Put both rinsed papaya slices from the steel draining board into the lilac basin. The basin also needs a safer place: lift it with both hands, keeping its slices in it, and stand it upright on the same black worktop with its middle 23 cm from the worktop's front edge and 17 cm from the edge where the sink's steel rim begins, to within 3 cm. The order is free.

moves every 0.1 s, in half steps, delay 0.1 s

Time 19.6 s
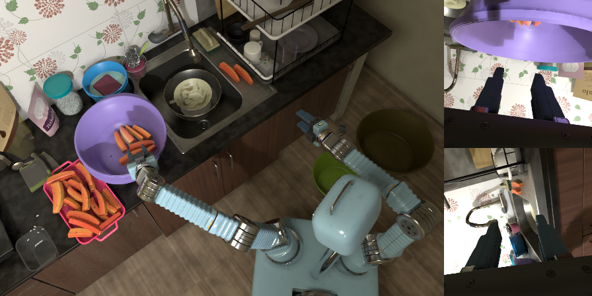C561 R563815455449530581513595473050e638793342 L409794415460544581408488461040e498800336

R587498519492514491500 L551498551482518530500
R560498513495510493500 L551500549482518530500
R534498505 L551500551482518530500
L551500553482518530500
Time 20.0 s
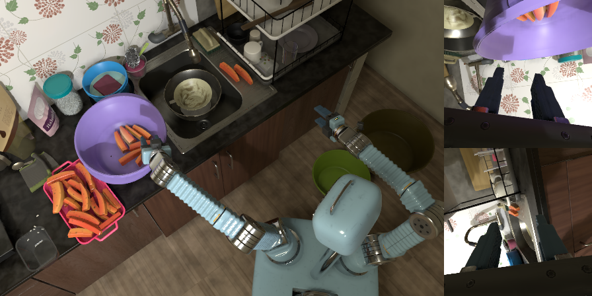C561 R576815458457536583515593468050e645794342 L420794426461546580410463477040e502799336

L554500555482518530500
L553500553484518530500
L551500553484518530500
L553502553482518530500
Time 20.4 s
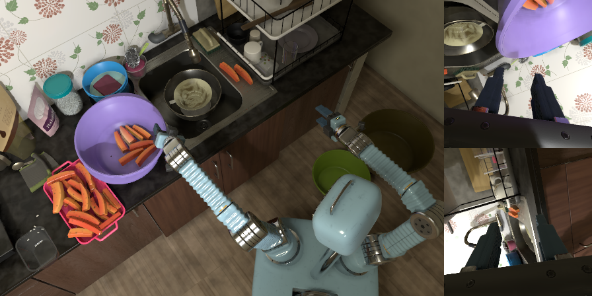C561 R576815458457536583515593468050e645794342 L429795437461548578417444493040e503798337

L551500553482518530500
L551500553482518530500
L551502553482518530500
L551504553482518530500
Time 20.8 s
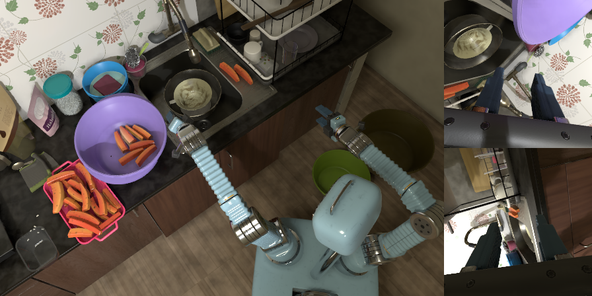C561 R576815458457536583515593468050e645794342 L440796449460550577432427512040e504797341

L551506551482520530500
L551508551482520530500
L549508551483520528500
L549510551483520528500
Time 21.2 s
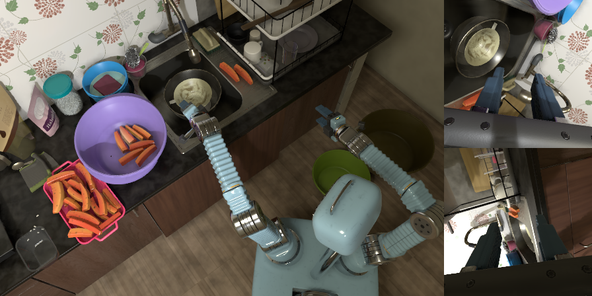C561 R576815458457536583515593468050e645794342 L450798460459552575453418531040e504796347

L549512551481520528500
L549514551482520530500
L547514552483522528500
R502496498 L547516552483522528500
